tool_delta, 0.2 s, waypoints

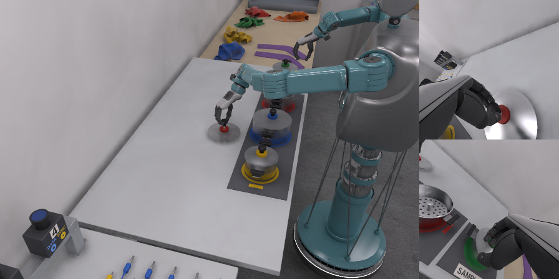R 470 773 1725, 0 100 0, -93 0 37, 26, tips 15 26 124, 21 67 125, 4 67 125. L 61 876 1311, 0 100 0, 78 0 63, 21, tips 16 -28 125, 20 -64 125, 5 -63 126. Base. Camera 1796, 0 60 80, 100 0 0

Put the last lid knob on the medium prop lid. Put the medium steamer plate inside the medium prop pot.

R500501499500500499499t500501501i500500500m500499500 L500500511500500500486t500481494i499511496m501508496 B500500500
